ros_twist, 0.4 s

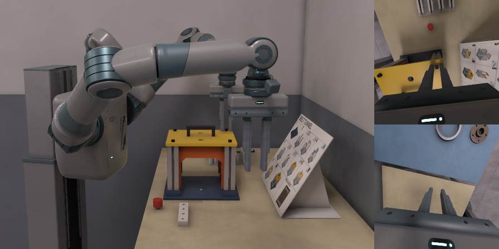R 645 -447 277, 0 0 -100, -96 -28 0, 26. L 479 246 218, 0 0 -100, 98 19 0, 20. Base. Camera 720 -1487 580, -22 96 -20, 97 22 0

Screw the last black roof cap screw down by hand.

right_twist: {linear: {x: 0.000, y: 0.000, z: 0.000}, angular: {x: 0.00, y: 0.00, z: 0.00}}
right_gripper: {position: 0.026}
left_twist: {linear: {x: 0.000, y: 0.000, z: 0.000}, angular: {x: 0.00, y: 0.00, z: -0.54}}
left_gripper: {position: 0.000}
cmd_vel: {linear: {x: 0.000, y: 0.000}, angular: {z: 0.000}}
